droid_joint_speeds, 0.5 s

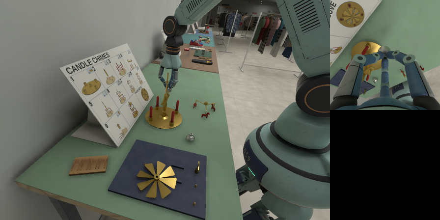R joints 37 25 100 6 48 136, 391 -301 117, 0 -1 -100, -100 -7 0, 8, tips 0 -12 145, 10 6 146, -11 6 145. Torso joints 282. Base. Camera 440 390 423, -5 -84 -55, -100 1 8

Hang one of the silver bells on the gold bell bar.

[-0.23, -0.38, 0.15, -0.06, 0.20, 0.10, 1.00, 0.000, 0.002, -0.001, 0.000, 0.000, 0.000, 0.000, 0.000, 0.000, 0.000, 0.000, 0.000, 0.000]
